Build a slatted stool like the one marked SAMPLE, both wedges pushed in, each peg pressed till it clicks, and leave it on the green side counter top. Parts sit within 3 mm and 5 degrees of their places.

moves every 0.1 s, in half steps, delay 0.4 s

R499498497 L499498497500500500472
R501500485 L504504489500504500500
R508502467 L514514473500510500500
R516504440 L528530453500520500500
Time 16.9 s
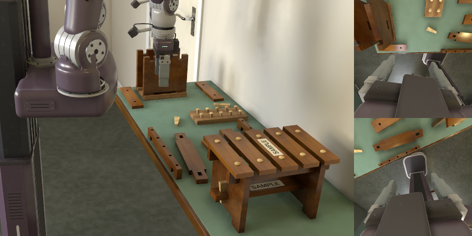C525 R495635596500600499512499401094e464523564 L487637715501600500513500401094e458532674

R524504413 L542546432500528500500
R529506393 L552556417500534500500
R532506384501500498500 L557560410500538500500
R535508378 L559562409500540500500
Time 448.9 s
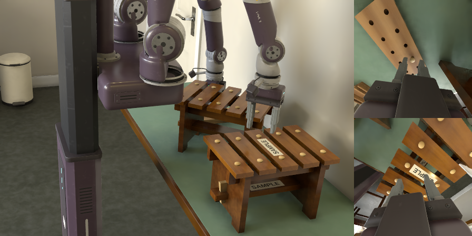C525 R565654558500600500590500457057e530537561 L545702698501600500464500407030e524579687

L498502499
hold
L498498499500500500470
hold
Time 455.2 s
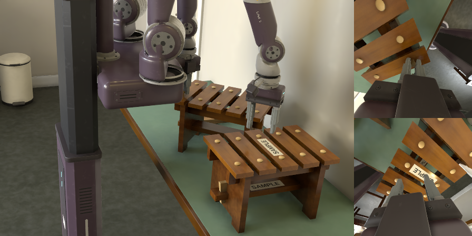C525 R565654558500600500590500457057e531536561 L513662639499600498413499452014e499537644

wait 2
L497500501500500500510
L497500501500500500508
hold
L500494500
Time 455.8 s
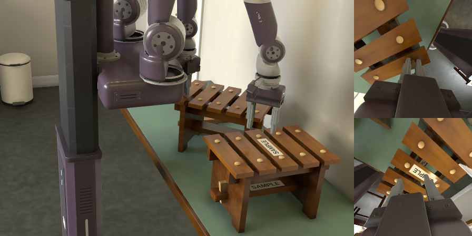C525 R565654558500600500590500457057e531536561 L513662639499600498412498452014e499537644

L500488500503500499500
L498484499
L499484497501500498500
L498490499501500498500
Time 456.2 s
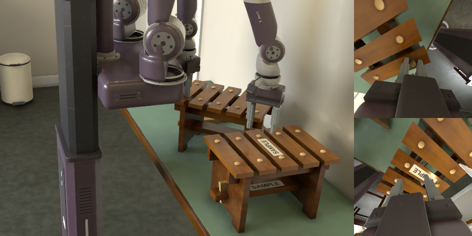C525 R565654558500600500590500457057e531536561 L513663639499600498412498452022e499537644

L497496501
hold
hold
L497498501500500500478
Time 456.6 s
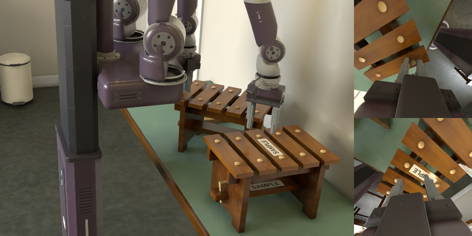C525 R566654558500600500590500457057e531536561 L513660639500600499412500452022e499534643

hold
hold
hold
L500502500
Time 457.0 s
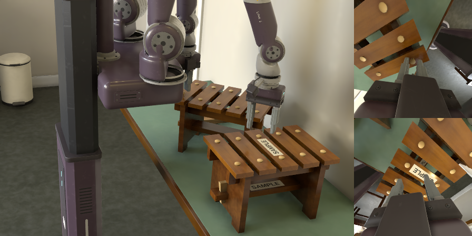C525 R565654558500600500590500457057e531536561 L513659639500600500412500452022e499534643

L500510500
Re502500501 L497516501e505516498
Re504500501 L497516501e500516500
L497520501
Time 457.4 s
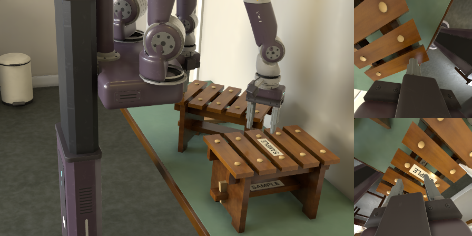C525 R565654558500600500590500457057e531536561 L513659639500600500412500452000e499534643

L497522501
L497520501
hold
L497512501
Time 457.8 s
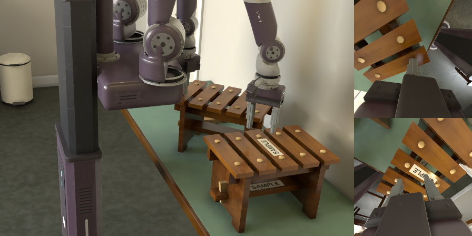C525 R565654558500600500590500457057e531536561 L513661639501600500412500452000e499536643

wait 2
Re502500501 L497496501e486500503
L495482507500500500540
L494470523500500500540
L486470544500500500540
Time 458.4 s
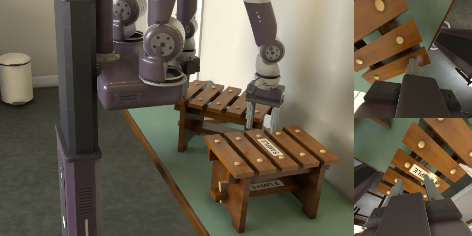C525 R565654558500600500590500457057e531536561 L513663639501600500412501452000e501537642

L480480571499500502539
L476488593e495486560
Re497500501 L474492605e500488568
L472492609e492490572
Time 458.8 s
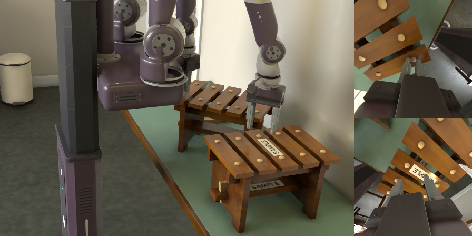C525 R565654558500600500590500457057e531536561 L513660641501600500412500452031e496535645

L472492609e479494569
L472492605
L475494591
L478494575
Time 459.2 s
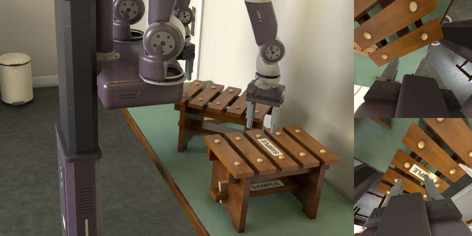C525 R565654558500600500590500457057e531536561 L509656659500600499412499452070e494531658

L485494556503500499500
L490496539
L493498519
L496498505
